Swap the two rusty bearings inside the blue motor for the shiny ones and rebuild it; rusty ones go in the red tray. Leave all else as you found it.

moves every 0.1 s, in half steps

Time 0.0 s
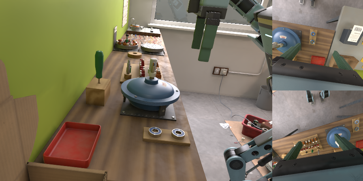C524 R567510463500600500487500401110e599472531 L538524365501600500487500401110e598470317

R500500500500500500460
R498502507500506500460
R498504520500516500460
R495510542500534500471
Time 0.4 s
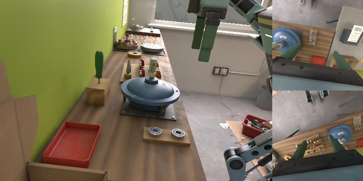C524 R567510466500600500479500402067e600472532 L538524365501600500487500401110e598470317

R493516566500554500500
R492520583500570500500e539508559
R491524594500580500500e546510562
R489524599500582500500e548514560
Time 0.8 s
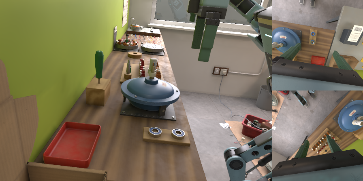C524 R565515484500600500432500426060e608474544 L538524365501600500487500401110e597470317

R490526601500584500500e547518558
R490524601500586500500e545520552
R489524599500584500500e538532550
R490524594500580500500e532538544
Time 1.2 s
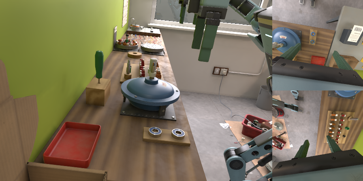C524 R563520506500600500402500480060e617479556 L538524365501600500487500401110e598470317

R490522588500574500500
R492518570502558499500
R494510546502538499500
R497506522500520500500
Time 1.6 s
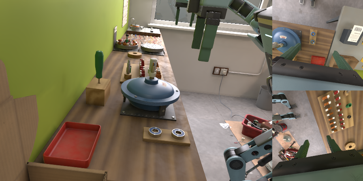C524 R561523519500600500402500518060e623484562 L538524365501600500487500401110e598470317

R499502509500508500500
hold
hold
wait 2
L499500498
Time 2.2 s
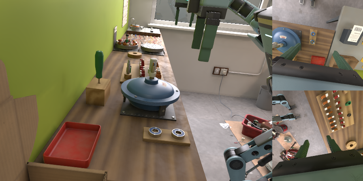C524 R561524519500600500402500520060e623485562 L538524365501600500487500401110e598470317

L499498496501500502500
L497498492501500504500
L498498488504502505500e513498489
L497498486504502505500e517498488
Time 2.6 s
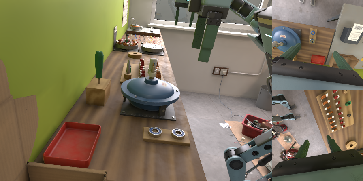C524 R561523519500600500402500520060e623485562 L537524363498600502486502401110e599470315

L499496484504502507500e518500485
L498496482505502509500e521502482
L497494478507502508500e523502482
L496496476508502510500e525506479
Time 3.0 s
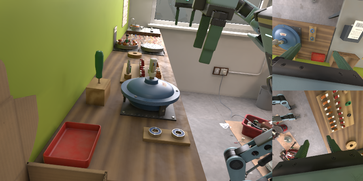C524 R561524519500600500402500520060e623485562 L537523360493600506485504401110e603470312

L496496476508504512500e528508478
L495496474508504512500e530510475
L497496473509504514500e532510475
L495496474510506516500e535512473
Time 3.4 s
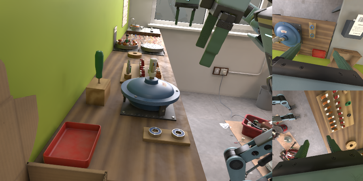C524 R561523519500600500402500520060e623485562 L536522354484598512482509402110e610472306

L495498474510506518500e535518471
L496500476510508518500e537522471
L497500478511508520500e537524471
L496500480513510521500e537530471
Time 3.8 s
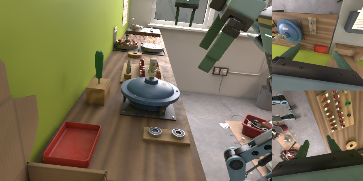C524 R561523519500600500402500520060e623485562 L535522348470593523473515405110e618477300

L495500485514512523500e535534471
L497504491514512523500e533540472
L494502496515512525500e531544473
L492502503515514525500e525548475
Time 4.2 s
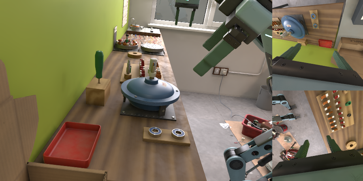C524 R561523519500600500402500520060e623485562 L533522347457583536461519410110e625485293

L493502511513516527500e521554476
L493502517511520532500e518556479
L492502522505524534500e513554483
L492506520490530539500e508550487
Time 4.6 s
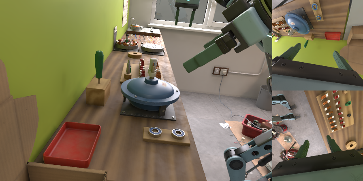C524 R561523519500600500402500520060e623485562 L532523351446569549443513419110e629497289

L492514513471538546500e506538492
L491518505453542549500
L492520496442542547500
L494518489435540545500e508504497
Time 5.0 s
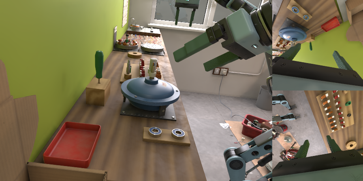C524 R561523519500600500402500520060e623485562 L530526352438564545426470440110e630503288

L495516485432540544500e509506497
L497514484428542543500e511506496
L497514486427544541500e508502499
L496508489425544540500e509504497
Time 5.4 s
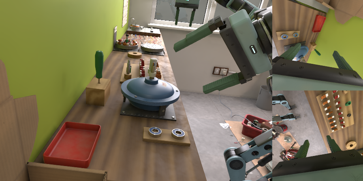C524 R561524519500600500402500520060e623485562 L529530348428562532435424499110e632504287

L497506491423542541500e506502500
L498500494423542541500e508504499
L497496499423544541500e506508500
L492486507422544545500e505516496
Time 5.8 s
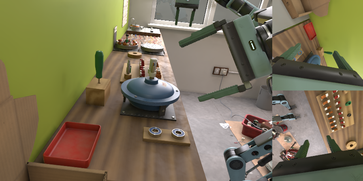C524 R561524519500600500402500520060e623485562 L529529347420555524464424554110e634505287

L479468524429544553500e491522499
L464442550451542561500e472538499
L453414581484540565500
L454388608515542563500
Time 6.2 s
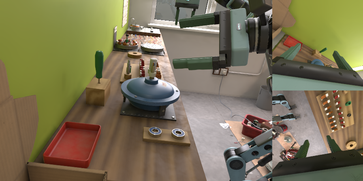C524 R561523519500600500402500520060e623485562 L522517358410526535516444581110e628513287

L469386620531546555500e416550520
L490386626532552550500e411542530
L512394631526556546500e409532537
L535408634520560540500e409524543
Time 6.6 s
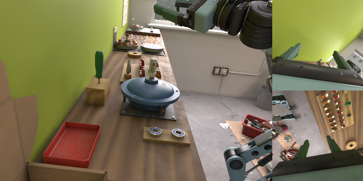C524 R561523519500600500402500520060e623485562 L519494385428483568564445554110e609522293

L552424635513562538500e411514549
L565440630504562537500e413504555
L577458628494560534500e418496557
L589480626485560530500e422486562
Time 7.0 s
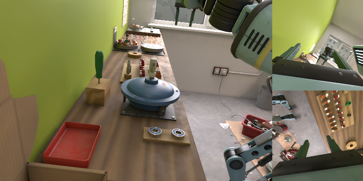C524 R561524519500600500402500520060e623485562 L535480417478468592594467511110e591523304

L593496619479558530500e429478564
L593514608472556529500e431470572
L590530598465552527500e441464569
L584544588460548526500e448456570
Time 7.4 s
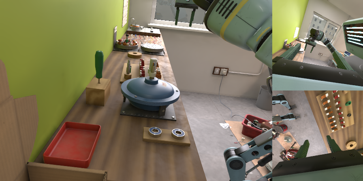C524 R561523519500600500402500520060e623485562 L555484440522489597596486476110e576517319

L578554575456542527500e456452570
L568564564452538527500e462450570
L555570551449532525500e469450570
L543572538448526526500e474450568
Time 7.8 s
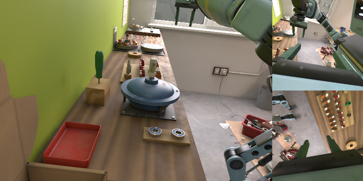C524 R561524519500600500402500520060e623484562 L568496452545523586589491456110e568507335

L533570529448522528500e481450568
L522568520448518528500e486450566
L510562511450512527500e492448564
L499556504450508527500e496454558
